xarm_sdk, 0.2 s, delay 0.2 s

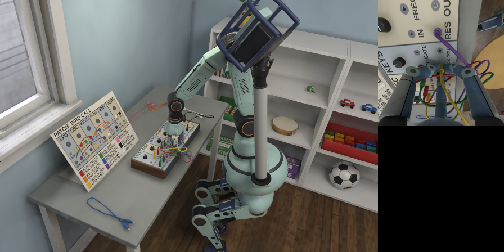R 309 69 817, 0 1 -100, -62 78 0, 5, tips 0 -11 146, 9 8 146, -8 4 145. Base. Camera 155 1247 1787, 6 -81 -58, -99 -12 7
arm.set_servo_cartesian([309.2, 68.7, 816.9, 179.9, 0.3, -141.5])
arm.set_gripper_position(30)
arm.move_thumb(0.0, -10.8, 145.6)
arm.move_index(9.0, 7.5, 145.8)
arm.move_middle(-7.7, 4.5, 145.4)
base.move(0.0, 0.0, 0.0)

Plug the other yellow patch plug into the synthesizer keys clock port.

arm.set_servo_cartesian([308.6, 68.0, 843.0, 179.9, 0.4, -141.6])
arm.set_gripper_position(113)
arm.move_thumb(0.0, -18.1, 146.9)
arm.move_index(14.9, 8.7, 146.9)
arm.move_middle(-15.4, 9.0, 146.6)
